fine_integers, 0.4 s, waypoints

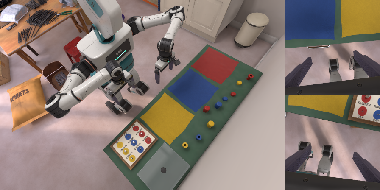R 334 -165 922, 0 0 -100, 0 -100 0, 128. L 428 103 901, 0 0 -100, 0 -100 0, 128. Base. Camera 736 -352 1702, -36 28 -89, 75 65 -10
33420,-16494,92215,-31412,6,-5,12800,42832,10283,90069,31413,12,13,12800,0,0,0

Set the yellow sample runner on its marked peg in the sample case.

33420,-16494,92215,-31412,6,-5,12800,42832,10283,90069,31413,12,13,12800,724,2,-194
